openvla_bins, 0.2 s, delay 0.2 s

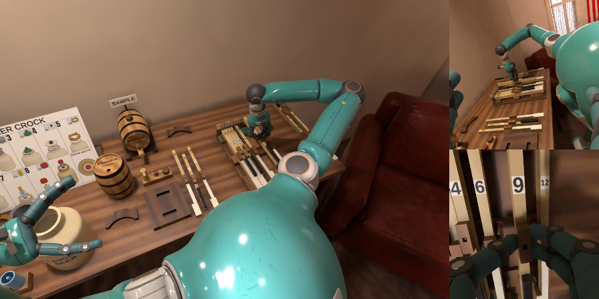R 150 -56 1084, 18 57 80, 90 -43 11, 8, tips 0 -13 145, 12 12 146, -12 12 146. L -304 133 548, 82 -39 43, 52 82 -25, 126, tips 0 75 145, 12 -74 147, -12 -74 147. Base. Camera 893, 0 -66 -75

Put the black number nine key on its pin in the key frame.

128 132 132 131 128 129 0 128 128 128 128 128 128 128 128 128 128 128 128 128 128 128 255 128 128 128 128 128 128 128 128 128 128 128 128
